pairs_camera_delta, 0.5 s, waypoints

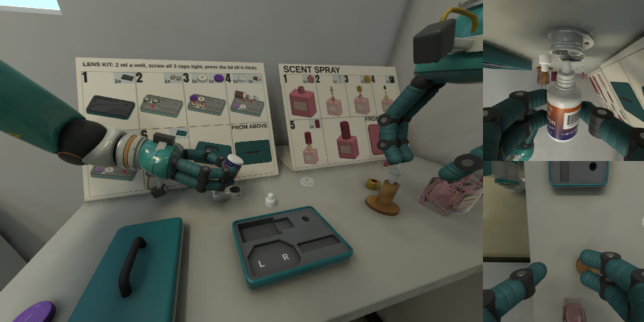R 228 -2 200, 0 90 43, -30 -41 86, 32, tips 0 -25 145, 12 24 147, -12 24 147. L -28 17 310, 96 20 22, -11 -43 89, 26, tips 0 22 145, 12 -21 146, -12 -21 146. Base. Head -14 26. Camera 216, 0 -90 -44

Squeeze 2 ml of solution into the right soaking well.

R: position x=+0 y=+0 z=+0 grip=+1 thumb thumb_x=+0 thumb_y=-1 thumb_z=+0 index index_x=+0 index_y=+0 index_z=+0 middle middle_x=+0 middle_y=+0 middle_z=+0 | L: position x=+0 y=+0 z=+0 grip=-14 thumb thumb_x=+0 thumb_y=-12 thumb_z=-5 index index_x=+0 index_y=+11 index_z=-4 middle middle_x=+0 middle_y=+9 middle_z=-3 | base forward=-1 left=+0 turn_left=+0.0 | head pan=+0.0 tilt=-0.1
